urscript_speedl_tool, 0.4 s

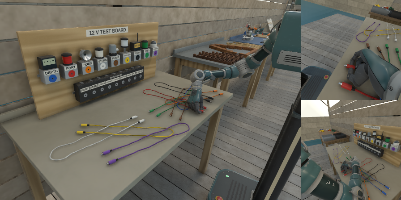R 317 560 948, 35 89 -28, -61 -1 -80, 0, tips 16 35 106, 21 56 107, 6 44 65, -10 41 58, -21 40 53. Base. Camera 557, 2 46 89, 100 -5 0

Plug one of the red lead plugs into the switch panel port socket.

speedl(in_tool([0.048, 0.000, -0.090, 0.00, 0.00, 0.00]), a=5)
rq_move(255)
set_thumb([-0.002, -0.019, 0.020])
set_index([-0.003, 0.013, 0.021])
set_middle([0.000, 0.003, -0.010])
set_ring([0.000, 0.003, -0.004])
set_little([-0.001, 0.003, -0.005])
set_base([0.000, 0.000, 0.000])
